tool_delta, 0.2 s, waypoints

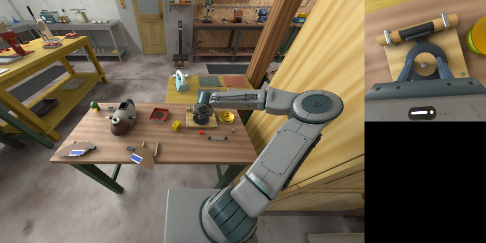R 126 549 565, 8 88 46, 98 1 -19, 51. Camera 601, 0 73 68, 100 0 0

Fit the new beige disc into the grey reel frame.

R498499504500500501497
